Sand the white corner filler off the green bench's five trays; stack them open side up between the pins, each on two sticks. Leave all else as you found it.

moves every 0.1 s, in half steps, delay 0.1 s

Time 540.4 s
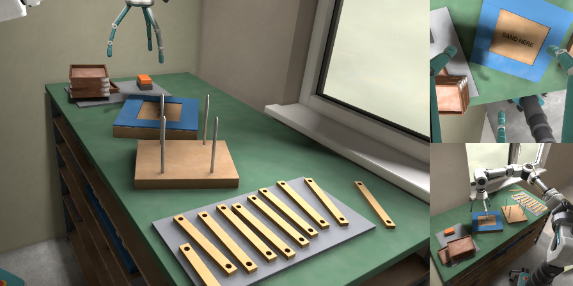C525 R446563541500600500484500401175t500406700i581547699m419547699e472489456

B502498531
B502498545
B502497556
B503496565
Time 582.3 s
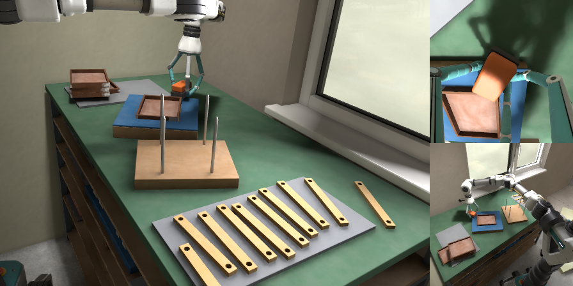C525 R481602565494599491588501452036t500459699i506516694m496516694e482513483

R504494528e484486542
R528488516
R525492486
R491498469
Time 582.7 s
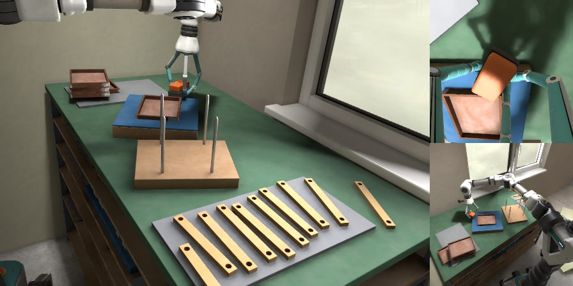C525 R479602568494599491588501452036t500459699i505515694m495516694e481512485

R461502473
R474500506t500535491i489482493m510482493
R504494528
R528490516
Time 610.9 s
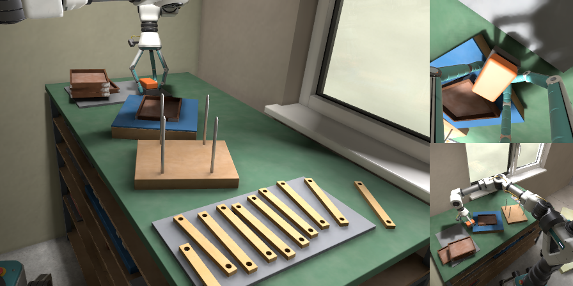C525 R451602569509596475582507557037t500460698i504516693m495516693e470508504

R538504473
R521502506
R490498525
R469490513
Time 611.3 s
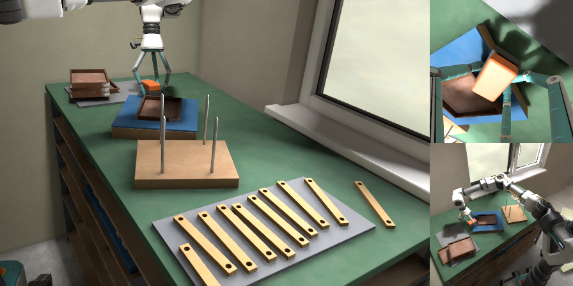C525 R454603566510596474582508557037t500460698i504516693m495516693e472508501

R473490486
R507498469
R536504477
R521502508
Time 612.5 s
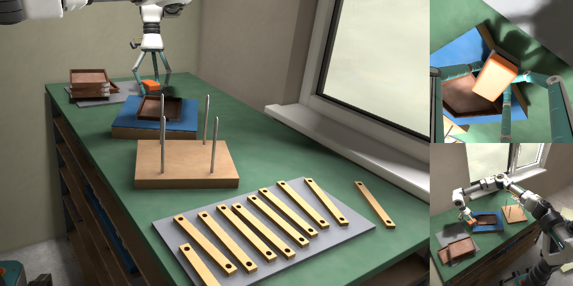C525 R454603566510596474582507557037t500460698i504516693m495516693e472508501

R471492487
R507498469
R536502477
R521500508
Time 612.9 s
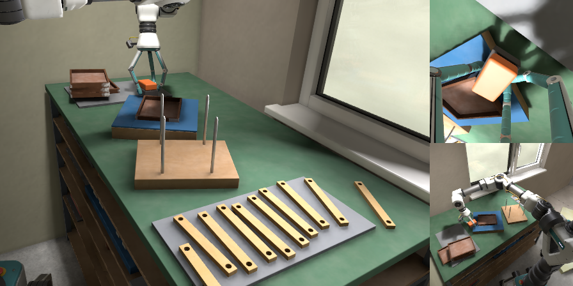C525 R452602565510596474582507557037t500460698i504517693m495516693e471508502

R490498525t500534492i491477492m508481494
R469492513
R473492486
R507498469
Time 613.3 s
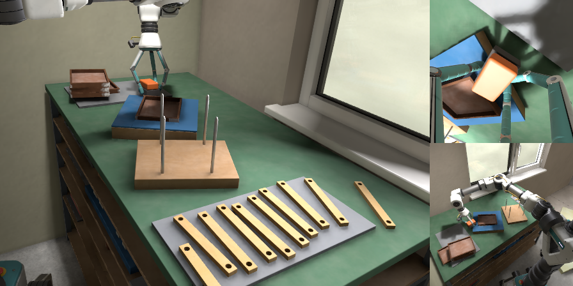C525 R451602568510596474582507557036t500460698i504516693m495516693e470508504

R536502477
R521500508e495496507
R490496525e477492530
R467490511e482492524
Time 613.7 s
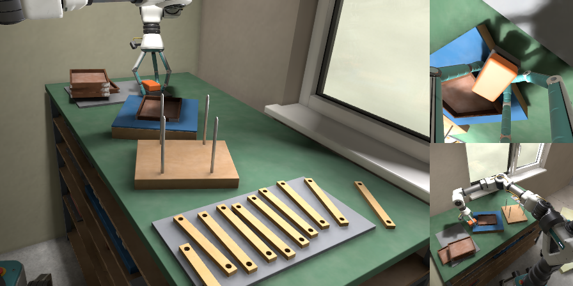C525 R454603566510596474582508557036t500460698i504516693m495516693e472508501

R471492487
R505500469
R538502478502502502500
R545500514513510507500
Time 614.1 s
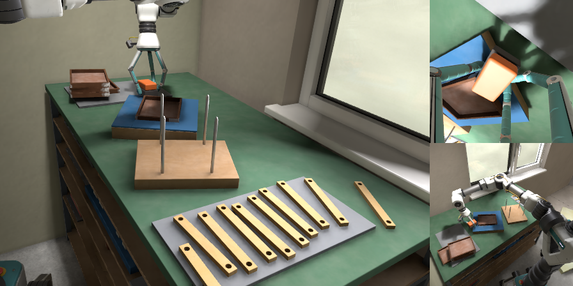C525 R452602565510596474582507557037t500460698i505516693m496516693e471507502

R536494541521518512500
R521486554530524517500
R510484549532524517500
R505490532523518512500
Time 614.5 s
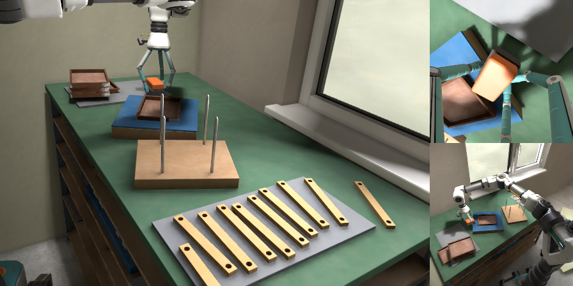C525 R457602572501599485586507550036t500460698i504516693m495516693e474509498

hold
hold
hold
hold
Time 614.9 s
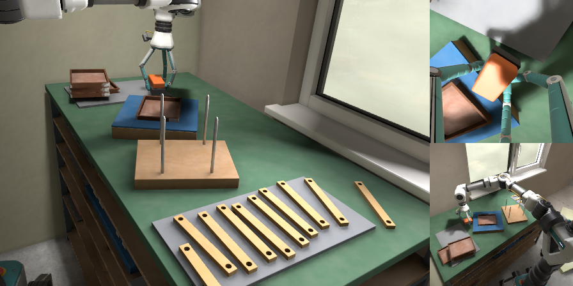C525 R457602576496600492589507545036t500460698i504516693m495516693e476510495

hold
R480498482489490493500
R465500471477482486500
R457500466468474481500
R461500469468474481500
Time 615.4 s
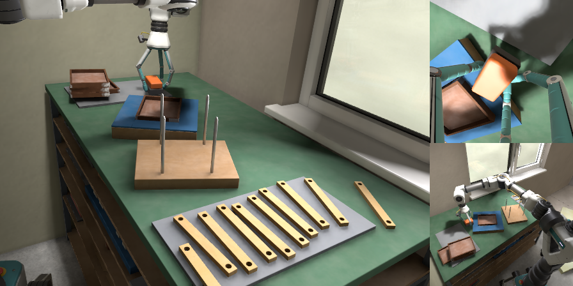C525 R454602573501599485586506550036t500460698i504516693m495516693e474509497

R471498462477482486500
R484498453487490493500
R514500457i491476493m508482495e515502483
R540504472e515504483
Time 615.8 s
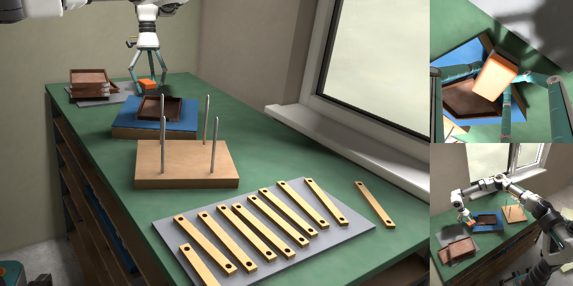C525 R451602566511596474581507558036t500460698i504516693m495516693e470508504

R521500506e495500509
R490496523e477496532
R469492511e482498526
R471490487
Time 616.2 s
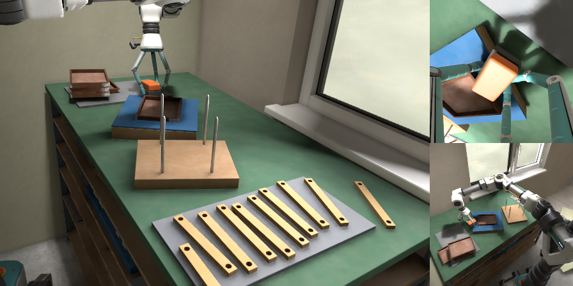C525 R453603567510596473581507558036t500460698i505516693m496516693e471508503

R507498471
R536502477
R523500508
R490498523
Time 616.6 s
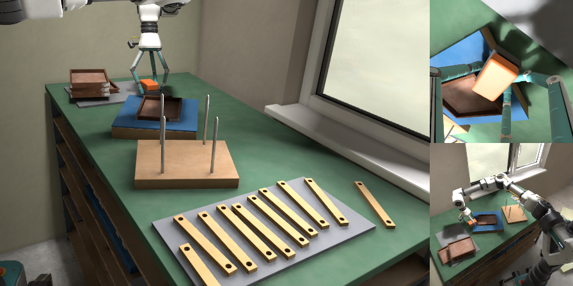C525 R453602565510596474581507558037t500460698i505516693m496516693e472508501

R469492511
R471492485
R509498469
R542504478502502502500
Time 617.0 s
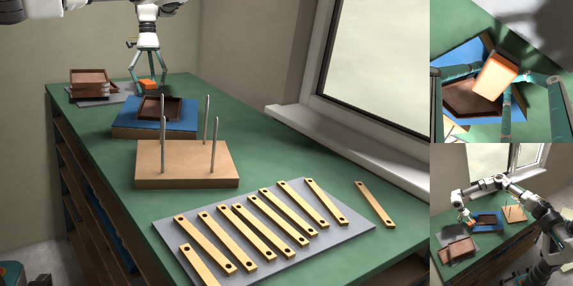C525 R451602566511596473581507558036t500460698i505516693m496516693e470508504

R547500514511508507500i491475492
R536496541521518512500
R517488555532524517500
R506486550532524517500
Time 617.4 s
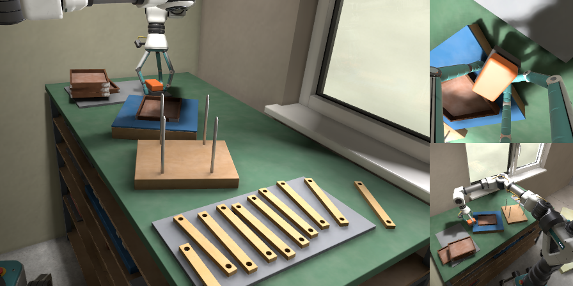C525 R457603569505598480584507553036t500460698i505516693m496516693e473509499

R503490530523518514500
R501492514
hold
hold
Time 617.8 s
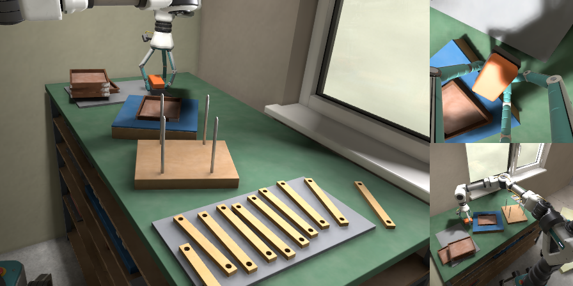C525 R457602575496600492589507546036t500460698i505516693m496516693e476510495

hold
hold
R498476496e500490500
R500456496
R509430491500500498500
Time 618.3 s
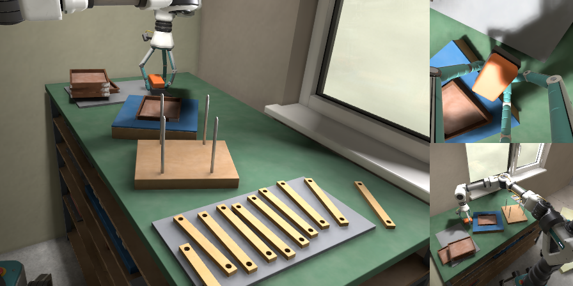C525 R457600576496600492589507546036t500459698i505516693m496516693e476510494

R526418480498500496500
R557432463496500496500
R588458446491500495500
R609482434491500495500
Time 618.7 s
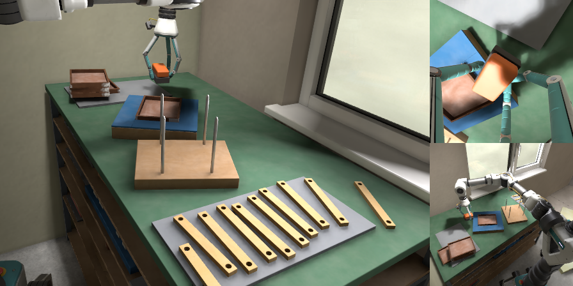C525 R463589572498600491589506546036t500459698i505516693m496516693e478508491

R616492429491500495500
R618496427491500495500
R616498427491500495500
R616500427491498493500
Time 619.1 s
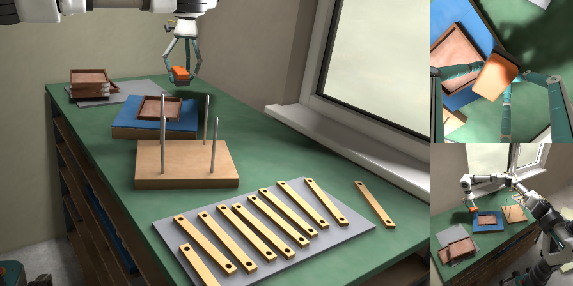C525 R482588561500599487589506545036t500459698i505516693m496516693e482511482

R616502427491498493500
R616508427491498493500
R616514427491500493500
R614526429491500493500
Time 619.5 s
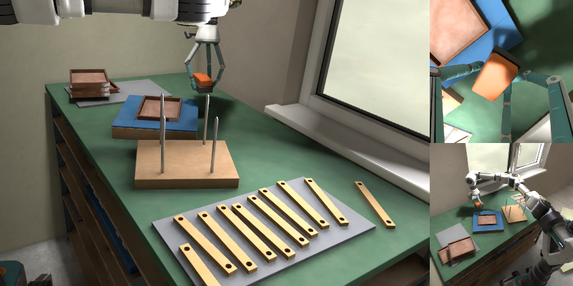C525 R502590549503598482589505546036t500460698i505516693m496516693e485514474

R608540432491500493500
R591564442491498495500
R572584453493500495500
R543594470
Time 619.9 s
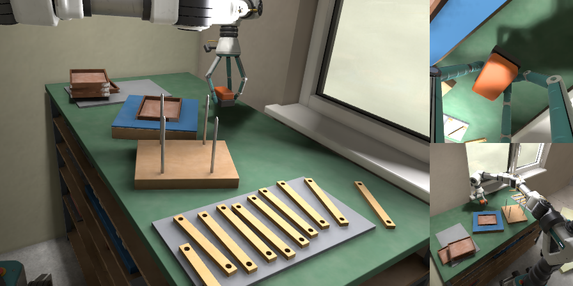C525 R520598538506597477589505546036t500460698i505516693m496516693e486516470

R521588484
R505570493
R498550496
R496528496
